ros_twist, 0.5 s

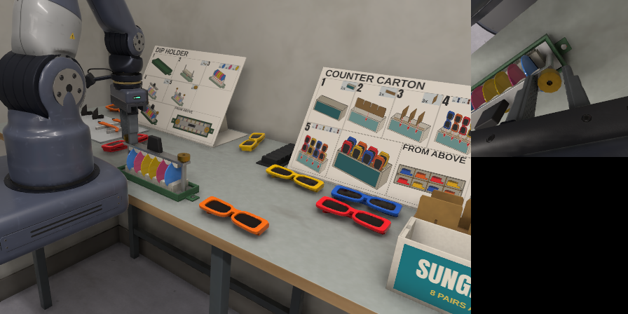R 283 64 895, 0 0 -100, 28 96 0, 34. Base. Camera -250 -661 1180, 75 56 -35, 62 -79 5

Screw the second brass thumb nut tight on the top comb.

twist: {linear: {x: 0.000, y: 0.000, z: 0.000}, angular: {x: 0.00, y: 0.00, z: 0.01}}
gripper: {position: 0.000}
cmd_vel: {linear: {x: 0.000, y: 0.000}, angular: {z: 0.000}}
